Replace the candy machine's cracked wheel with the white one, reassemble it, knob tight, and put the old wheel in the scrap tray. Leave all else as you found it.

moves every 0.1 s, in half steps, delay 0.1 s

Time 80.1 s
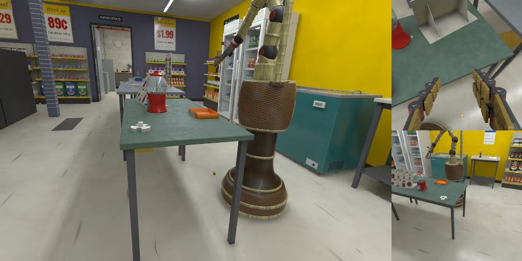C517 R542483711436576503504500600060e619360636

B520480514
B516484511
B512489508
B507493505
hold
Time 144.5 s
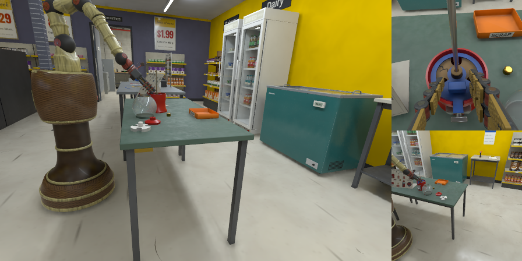C517 R422533613566572522532500405047e313402611

R497498500500500500475
hold
hold
hold
hold
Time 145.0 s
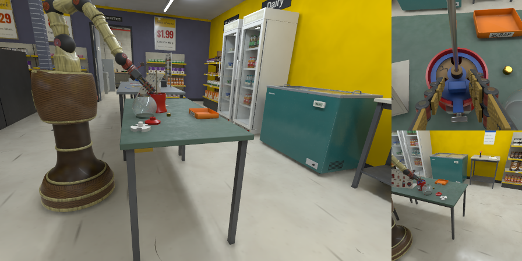C517 R422533613566572522532500405042e313402611

R499496502
hold
hold
hold
hold
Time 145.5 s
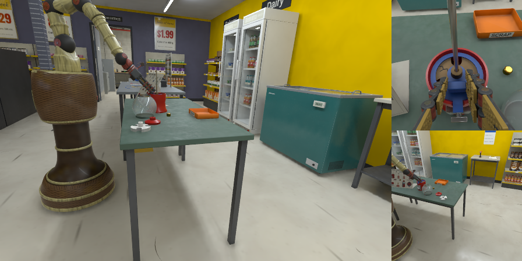C517 R422533613566572522532500405033e313402611

R496470499
R493442499
R494416500
R497402500
R500392500
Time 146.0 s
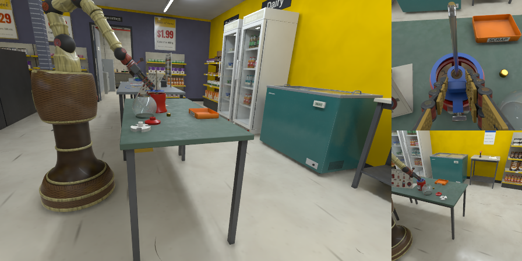C517 R421523612566572522531500405032e309394612

R500388503
R500386503
R500386500
R501392496
R506404490501500498500
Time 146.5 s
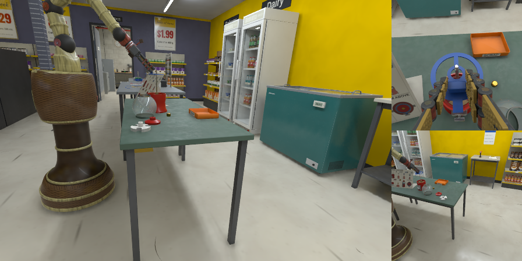C517 R421493613566572521531500405032e300373614

R522434469501502498500
R540468445
R555498426500504500500
R560514414
R558526413
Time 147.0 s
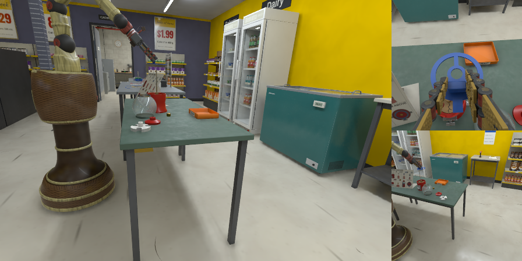C517 R429480602566572521530500405032e304367610

R556534416500504497500
R552544420
R549552426498502499500
R548560430498498499500
R545566433
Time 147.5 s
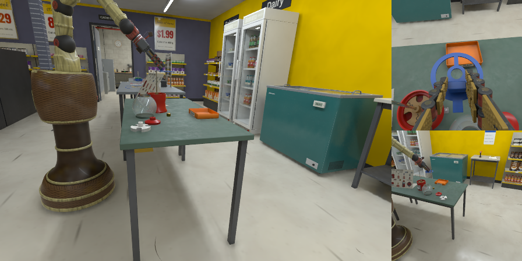C517 R445492579566572520529501404032e323378598

R540574439500498497500
R536578444498498496500
R535584448497496497500
R532586451498496499500
R531588455500496497500
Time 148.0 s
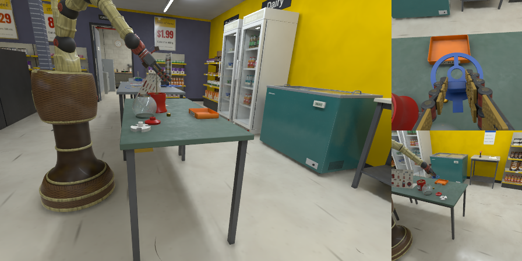C517 R457514562565572523533501405032e340397584

R530588454500496497500
R530590454498496499500
R530590457497496497500
R526590462497496497500
R521590468500498497500
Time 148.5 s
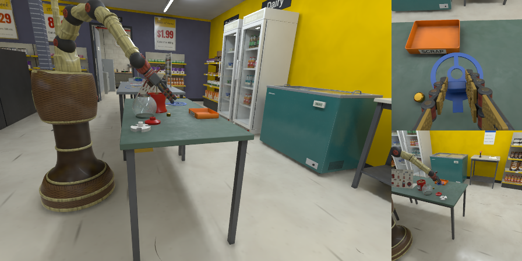C517 R466540549564572526538501407032e352422572

R513584479
R505574491
R501548498
R499526502498500499514
R497508503
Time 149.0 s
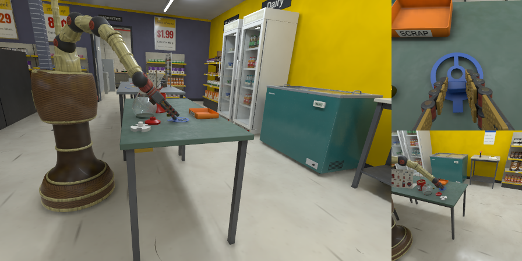C517 R470562543564572528539501408032e358443566

R496502502
hold
hold
hold
hold
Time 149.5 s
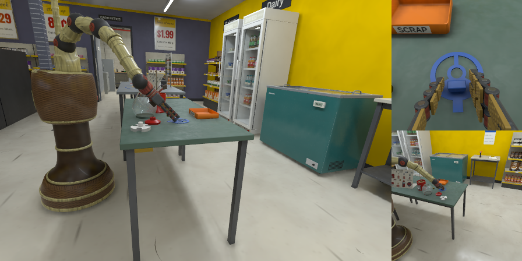C517 R470564543564572527539500408047e358445566

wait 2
R490466499
R480436498500500500494
R468416512498502499500
R451418534501504498500
R445422553503504497500
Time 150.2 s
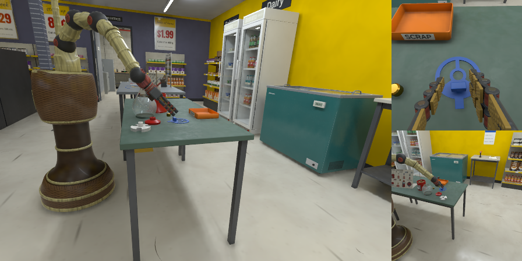C517 R466553544565572526538500408047e355434568

R442430563503504497500
R441438568503504497500
R439440569503504497500
R435442571503504497500
R434446572503502497500
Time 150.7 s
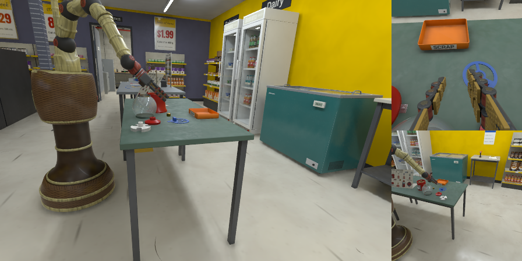C517 R451535560569569523533500405041e342410579

R434452575503502497500
R433456577503502497500
R431460578503500497500
R430466580503498497500
R428474578503498497500
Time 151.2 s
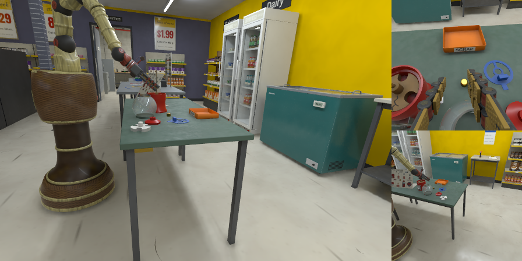C517 R433523580572566522529500404041e325395593

R429480581503498497500
R430486582503498497500
R436494582501496496500
R462506570501496496500
R492514557
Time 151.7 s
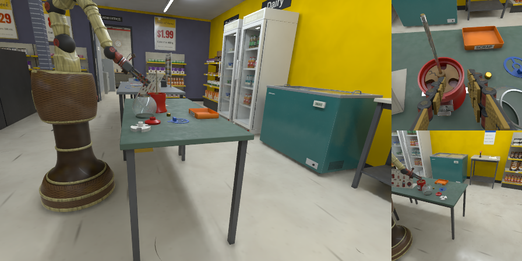C517 R415519601574563523530499405041e309389606

R522520541503498500500
R536522529
R522514514
R505500504
hold
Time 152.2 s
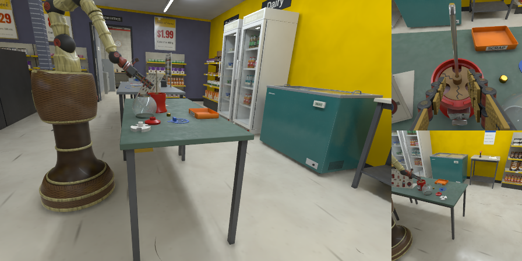C517 R419524612575562525531500405041e312394609

hold
R517512507
R536526513
R541536514
R533536511
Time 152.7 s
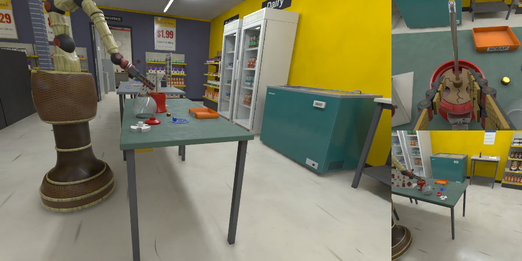C517 R423527613575562525531500405041e316397609

R517530507
R505518504
R499506502
R498498499
hold
